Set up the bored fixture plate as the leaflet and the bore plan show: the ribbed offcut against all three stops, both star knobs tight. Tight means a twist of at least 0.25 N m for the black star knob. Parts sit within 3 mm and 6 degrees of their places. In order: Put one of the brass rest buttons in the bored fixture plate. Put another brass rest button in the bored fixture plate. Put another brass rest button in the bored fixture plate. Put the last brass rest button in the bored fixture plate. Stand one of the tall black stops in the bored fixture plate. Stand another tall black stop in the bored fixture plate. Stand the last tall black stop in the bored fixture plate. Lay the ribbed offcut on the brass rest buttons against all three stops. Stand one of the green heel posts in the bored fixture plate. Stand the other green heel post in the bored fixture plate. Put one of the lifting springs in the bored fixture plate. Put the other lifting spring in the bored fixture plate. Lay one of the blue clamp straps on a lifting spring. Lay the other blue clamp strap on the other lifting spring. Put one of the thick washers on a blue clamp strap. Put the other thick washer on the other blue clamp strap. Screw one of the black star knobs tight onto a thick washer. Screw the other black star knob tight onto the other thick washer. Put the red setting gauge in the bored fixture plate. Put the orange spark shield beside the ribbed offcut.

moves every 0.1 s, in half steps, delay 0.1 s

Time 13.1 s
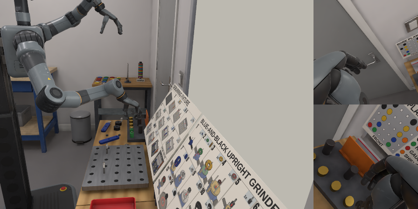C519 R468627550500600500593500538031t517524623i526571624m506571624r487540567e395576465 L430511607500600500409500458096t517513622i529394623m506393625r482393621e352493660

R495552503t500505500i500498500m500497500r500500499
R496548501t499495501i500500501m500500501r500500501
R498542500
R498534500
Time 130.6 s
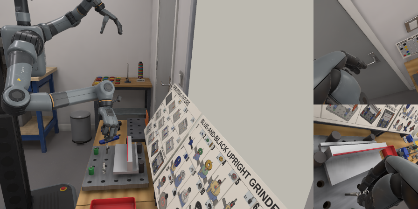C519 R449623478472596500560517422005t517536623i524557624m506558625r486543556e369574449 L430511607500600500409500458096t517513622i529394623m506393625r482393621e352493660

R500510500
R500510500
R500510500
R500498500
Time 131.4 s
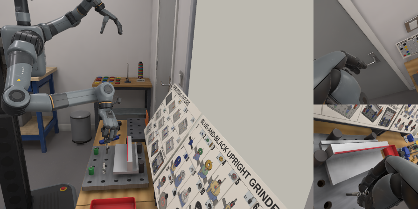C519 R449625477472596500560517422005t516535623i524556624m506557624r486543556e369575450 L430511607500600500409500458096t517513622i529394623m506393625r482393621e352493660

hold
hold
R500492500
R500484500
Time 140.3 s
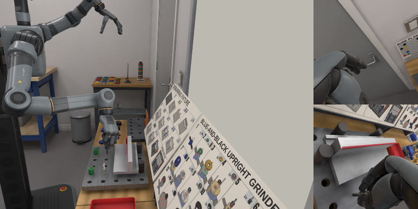C519 R449632478472596500560517422006t517535623i524556624m506557624r486543556e368577452 L430510607500600500409500458096t517513622i529394623m506393625r482393621e352493660

R500510500
R500510500
R500510500
R500510500
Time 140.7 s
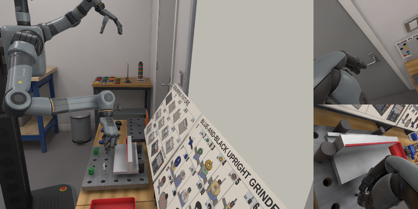C519 R449635478472596500560517422006t517535623i524556624m506557624r486543556e368578452 L430510607500600500409500458096t517513622i529394623m506393625r482393621e352493660

R500512500
R500512500
R500508500
hold
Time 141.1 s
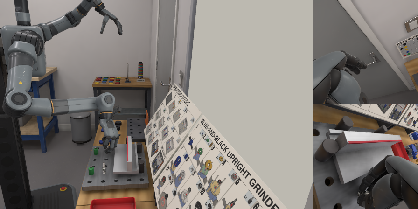C519 R449637478472596500560517422006t517535623i524556624m506557624r486543556e368578453 L430511607500600500409500458096t517513622i529394623m506393625r482393621e352493660

hold
hold
Rt500504499i500499500m500497499
R500498500t500501500i500499500m500499500
Rt500499500i500501500m500501500
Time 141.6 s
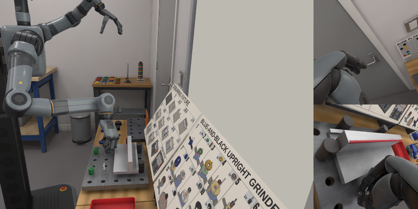C519 R449637478472596500560517422006t517534624i524556624m506558624r486543556e368578453 L430511607500600500409500458096t517513622i529394623m506393625r482393621e352493660

R500494500t500498500i500502500m500502500
R500476500t500498500i500503500m500503500e502492491
R498458500t500497500i500503500m500503500e503488489
R498450500t500492500i501509501m500509500r500499504
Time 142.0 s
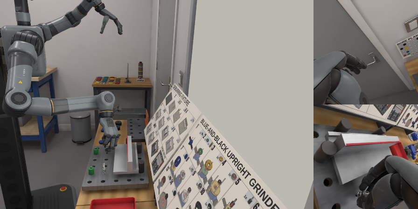C519 R449634478472596500560517422011t516532624i525559624m506560625r486543556e368578452 L430511607500600500409500458096t517513622i529394623m506393625r482393621e352493660

R499448504t500488500i501514501m500513500r500499505
R498456527501500498500r500499505
R495468555501500494500r500499505
R486496584499498488500i500503500r500499505
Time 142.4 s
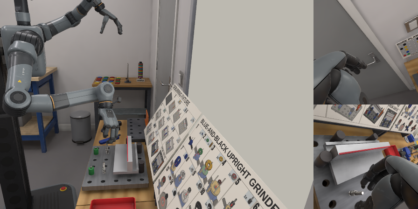C519 R449623483475597500560516422036t516520624i526572625m506573625r487541562e369577452 L430510607500600500409500458096t517513622i529394623m506393625r482393621e352493660

R478522604500498482500r500499504e503526528
R473542610501498479500e500528533
R473548610503496477500e499530539
R476542603503496479500e500532543
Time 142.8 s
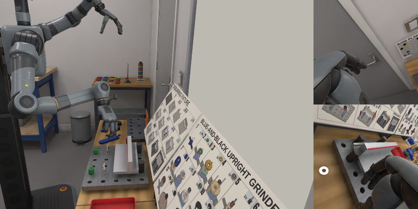C519 R445629503487599499563507423038t516520624i526574625m506574625r487540566e370582458 L430510607500600500409500458096t517513622i529394623m506393625r482393621e352493660

R480534594502498483500e505530544
R486532567501498489500
R491532539501498494500
R494522518
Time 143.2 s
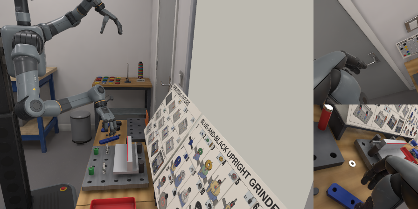C519 R442637521499600500565501424038t516520624i526574625m506574625r487540566e371588467 L430511607500600500409500458096t517513622i529394623m506393625r482393621e352493660

hold
R500502500502500500500
R500500498
R500502498
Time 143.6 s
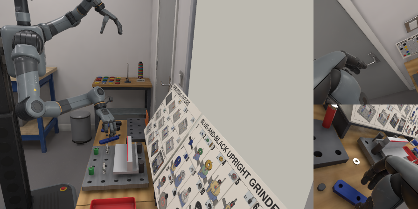C519 R442639522500600500565500424038t516520624i526574625m506574625r487540566e371589468 L430510607500600500409500458096t517513622i529394623m506393625r482393621e352493660

R501518498
R501534498500502500500
R500540500
R500534500
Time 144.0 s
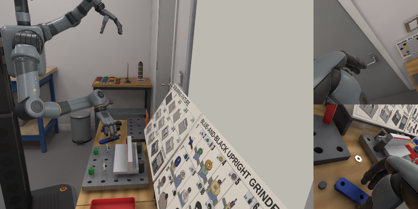C519 R442643522500600500564500423038t516520624i526574625m506574625r487540566e370589469 L430511607500600500409500458096t517513622i529394623m506393625r482393621e352493660

R500520500
hold
Rt501500500
hold
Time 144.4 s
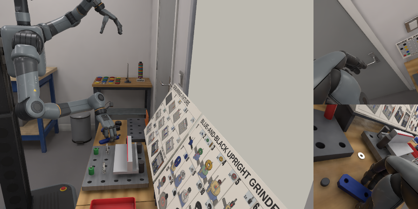C519 R442647522500600501564500423037t516520624i526574625m506574625r487540566e370590469 L430510607500600500409500458096t517513622i529394623m506393625r482393621e352493660

Rt501503500i500497500m500497500
Rt501509500i499491500m500492500
Rt501504500i500496500m500497500
Rt502516497i499493498m500494498r500500499
R500504498t503527491i499488496m500489495r500500497
Rt504534487i499484495m500485494
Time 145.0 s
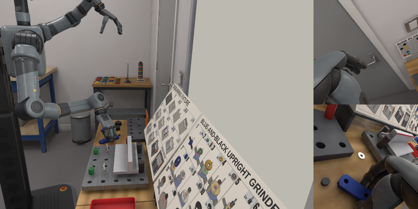C519 R442647522500600501564501423027t517525624i525568625m506569624r487540566e370590469 L430510607500600500409500458096t517513622i529394623m506393625r482393621e352493660

Ri499485495r500500497
Rt504532487i499483495m500484494r500500497
hold
R500500498r500500497
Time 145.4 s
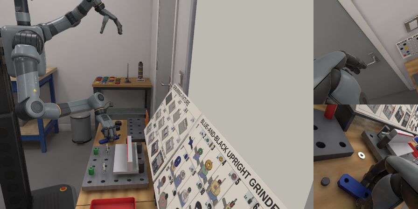C519 R442647522500600501564500423022t517529623i525567624m506567624r487540561e370590469 L430510607500600500409500458096t517513622i529394623m506393625r482393621e352493660

R501486498
R501468494500496500500r500501497e506490484
R504452484500482500500
R509446469500468500500
